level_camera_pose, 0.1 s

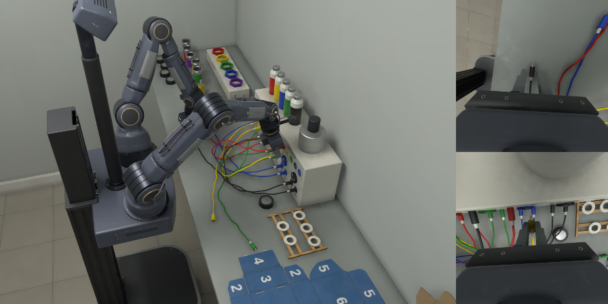R 192 1143 1340, 25 97 7, 28 0 -96, 13. L -168 1250 1622, -11 97 23, 90 0 44, 23. Base. Camera 1301, 0 65 76, 100 0 0
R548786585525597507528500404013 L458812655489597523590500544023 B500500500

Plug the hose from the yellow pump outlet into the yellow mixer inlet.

R549786585525597507528500404000
